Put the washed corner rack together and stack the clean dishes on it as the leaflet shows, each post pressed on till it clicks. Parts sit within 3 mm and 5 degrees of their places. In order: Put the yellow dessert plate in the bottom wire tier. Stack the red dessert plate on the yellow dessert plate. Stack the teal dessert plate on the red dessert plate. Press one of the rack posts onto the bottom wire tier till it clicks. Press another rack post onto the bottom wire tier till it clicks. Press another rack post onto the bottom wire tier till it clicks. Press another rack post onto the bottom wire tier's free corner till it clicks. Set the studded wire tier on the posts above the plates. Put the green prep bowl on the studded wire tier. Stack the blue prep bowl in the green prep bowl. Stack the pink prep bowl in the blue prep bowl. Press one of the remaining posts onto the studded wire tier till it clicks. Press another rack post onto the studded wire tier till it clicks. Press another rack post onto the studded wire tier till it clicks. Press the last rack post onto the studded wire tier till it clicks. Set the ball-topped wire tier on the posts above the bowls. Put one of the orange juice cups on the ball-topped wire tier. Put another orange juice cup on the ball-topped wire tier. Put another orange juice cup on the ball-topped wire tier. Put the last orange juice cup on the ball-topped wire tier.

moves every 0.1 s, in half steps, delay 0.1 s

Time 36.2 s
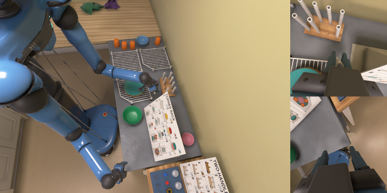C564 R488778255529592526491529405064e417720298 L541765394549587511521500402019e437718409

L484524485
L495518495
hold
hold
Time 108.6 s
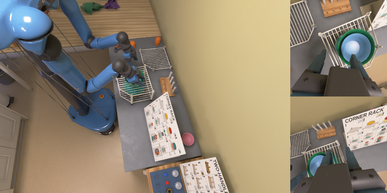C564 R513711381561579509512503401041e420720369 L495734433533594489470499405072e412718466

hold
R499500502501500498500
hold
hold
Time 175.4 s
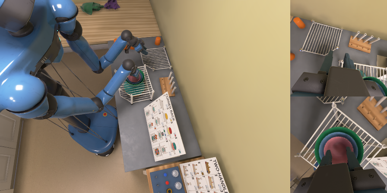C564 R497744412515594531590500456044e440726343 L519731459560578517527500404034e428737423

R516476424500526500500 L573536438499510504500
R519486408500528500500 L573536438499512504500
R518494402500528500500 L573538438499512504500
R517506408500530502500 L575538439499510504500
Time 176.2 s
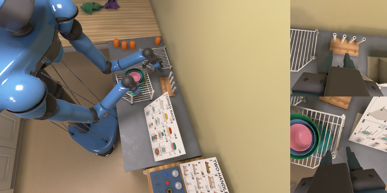C564 R505743375527594521561500421044e435733327 L553748432555583507511501401034e446732420

R519532398498534500500 L574536441497510504500
R519532400498534500500 L574536441497510504500
R517532399498536500500 L572536440499510504500
R518532402500534500500 L572536440499512504500
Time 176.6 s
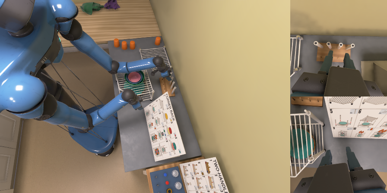C564 R509751352531594513538500407044e429736318 L569757418553585502503501400034e459726417

R518530406500532500500 L570534444499510504500
R512524423498526500500 L555526455499508504500
R508516447498520500500 L538518471498506502500
R505506474 L519508487
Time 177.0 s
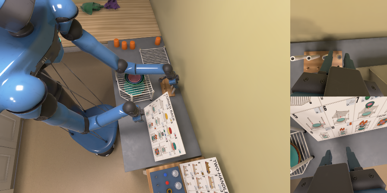C564 R513757333533594506516501401044e424737312 L583764407550587498496500400034e473716413

R501500494
hold
hold
L502516500502502500500
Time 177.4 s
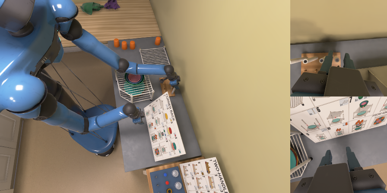C564 R513757331533594505514500401044e424737312 L584764406550587497495500400034e475714412

L502536500
L500550500
L500558502
L500554502
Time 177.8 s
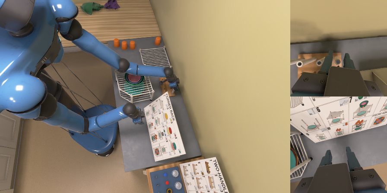C564 R513757331533594505514500401044e424737312 L585773406550587498494500400034e476713412

L498546500
L498534500
L498524500
L500512500
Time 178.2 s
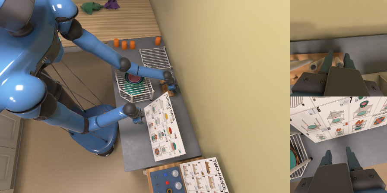C564 R513757331533594505514500401044e424737312 L585783406550587498494500400034e478711412

hold
R498500500
L500498500500500500466
hold
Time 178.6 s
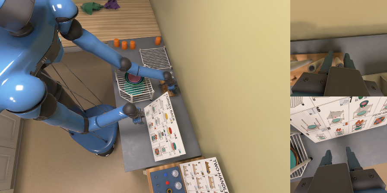C564 R513757331533594505514500401044e423737312 L585784406550587498494500400034e479710412

hold
L498500500
hold
hold
L500496500
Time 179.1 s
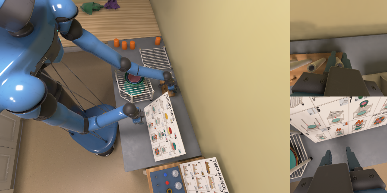C564 R513757331533594505514500401044e423737312 L585784406550587498494500400018e479711412

L500482500
L500462500
L496450499
L493444497
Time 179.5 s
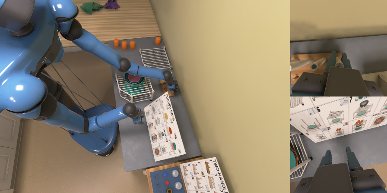C564 R513757331533594505514500401044e423737312 L585780406550587498494500400018e477712412

L477442492
L456444486
L439444478
L429442475
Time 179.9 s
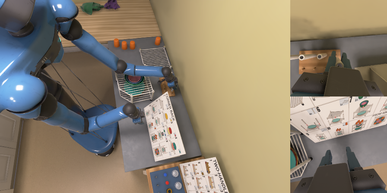C564 R513757331533594505514500401044e423737312 L579767404550587498494500400018e470718412

L426440474
L426442474
L426442474
L426440472
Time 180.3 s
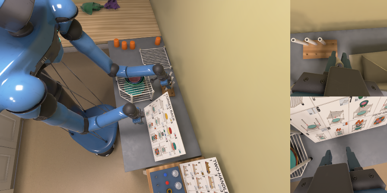C564 R513757331533594505514500401044e423737312 L563754399550586498494500400018e458727410

L426440472
L428444474
L437450478
L451462481
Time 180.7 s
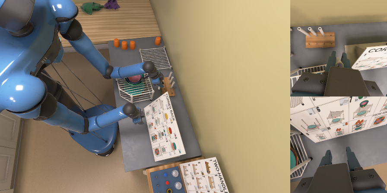C564 R513757331533594505514500401044e423737312 L547740393550586498494500400018e450731408

L466488487
L481508492
L494510497498498500500
hold
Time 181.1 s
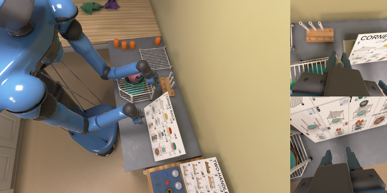C564 R513757331533594505514500401044e423737312 L538737390550587498494500400018e446732407

L500500500500500500500
hold
L498500500
L500514502
L500530502
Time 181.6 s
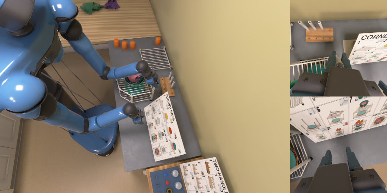C564 R513757331533594505514500401044e423737312 L538737390550587497495500400018e445732407

L500532502
L500528502
L500524502
L500522500
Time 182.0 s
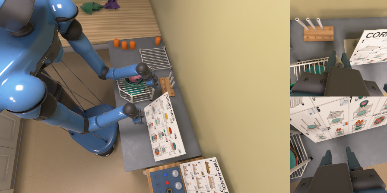C564 R513757331533594505514500401044e423737312 L538744390550587497495500400018e442734408

L500524500
L498524500
L498528500
L500538502
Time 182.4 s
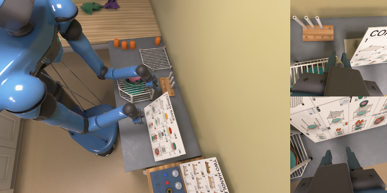C564 R513757331534594505514500401044e423737312 L538747390551586497495500400018e440734409

L500546502
L500548502
L500546502
L499544504
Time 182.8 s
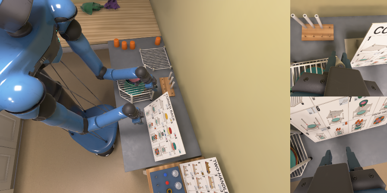C564 R512757331534594505514500401044e423737312 L538752390552586498495500400019e438735409

R504500501 L500536502
hold
hold
L499516504
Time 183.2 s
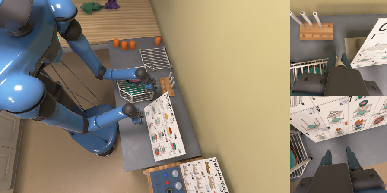C564 R512757331534594505514500401044e423737312 L538755390552586498495500400018e437735410

L499508504
L500500502
L500494502
L502492502
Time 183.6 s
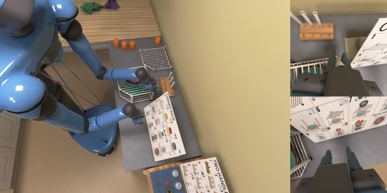C564 R513757331533594505514500401044e424737312 L538755390551586498495500400018e437735410

hold
hold
L500496502
L500498502500500502514
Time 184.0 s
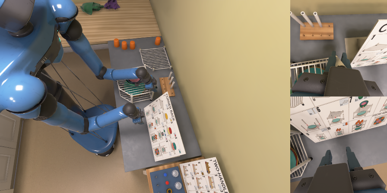C564 R513757331534594505514500401044e424737312 L538754390550586497495500400018e438735410

hold
hold
hold
hold
hold
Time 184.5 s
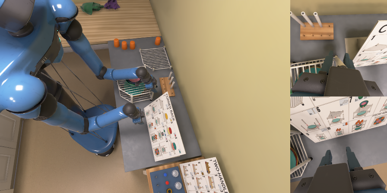C564 R513757331533594505514500401044e424737312 L538754390550586497495500400032e438735410

L498498500
L498480498
L500458498
L500436500
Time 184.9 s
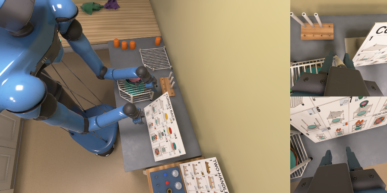C564 R513757331533594505514500401044e424737312 L538750390550587497495500400032e439735409

L500422500
L502424502
L507436507
L522456522500496500500
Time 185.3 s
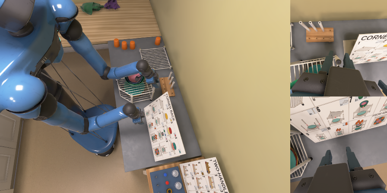C564 R513757331533594505514500401044e424737312 L539734391550587497495500400032e446732408

L540480538500494500503
L555504553500492500500
L565524563500490500500
L563542565500488500500
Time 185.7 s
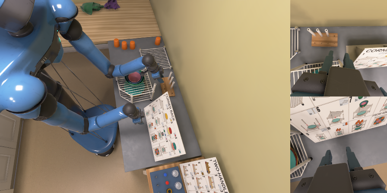C564 R513757331534594505514500401044e423737312 L549732400550587500500499400032e455728409

L560556560502488498500
L556562557502488498500
L556562557500490498500
L558562558500490498500
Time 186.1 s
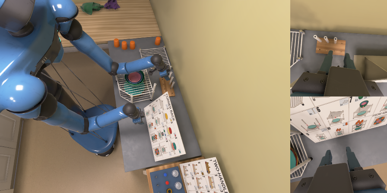C564 R513757331533594505514500401044e423737312 L562744414549587505509500400035e459726413

L556564557500488498500
L557562555500488498500
L555560553500490500500
L543548543500492500500
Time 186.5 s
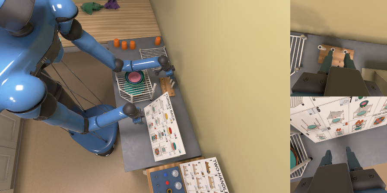C564 R513757331533594505514500401044e423737312 L575758426549587509517500402035e466721417

L529532530500494498500
L514516515
hold
hold
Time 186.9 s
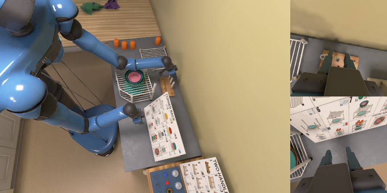C564 R513757331533594505514500401044e423737312 L581765432549587510521500402035e472717420

hold
hold
hold
hold
L500500498
